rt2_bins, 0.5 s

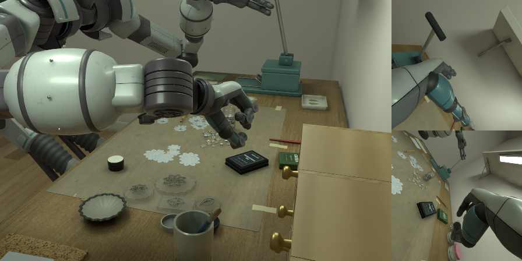R 783 -410 141, 54 29 -79, 8 92 39, 8, tips 24 38 134, 26 78 136, 9 54 93. L 683 209 365, 63 -75 -20, -71 -66 26, 119, tips 21 13 152, 30 -130 154, 6 -130 154. Camera 885 -1115 451, -27 88 -39, 96 30 0

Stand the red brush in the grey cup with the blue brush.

0 158 213 114 128 142 156 237 128 128 128 128 128 128 128 128 128 128 128 128 128 128 128 0 128 128 128 128 128 128 128 128 128
